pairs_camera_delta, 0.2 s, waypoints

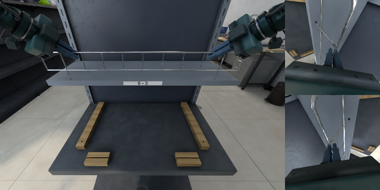R 262 -151 415, -44 23 87, 0 97 -25, 4. L -254 -150 415, 44 22 87, 0 -97 25, 4. Base. Head 0 34. Camera 528, 0 -83 -56

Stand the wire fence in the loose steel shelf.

R: position x=-1 y=+4 z=+4 rotation rx=+0.1 ry=+0.0 rz=+0.3 grip=-4 | L: position x=+0 y=+3 z=+6 rotation rx=+0.0 ry=-0.1 rz=+0.0 grip=-4 | base forward=+0 left=+0 turn_left=+0.0
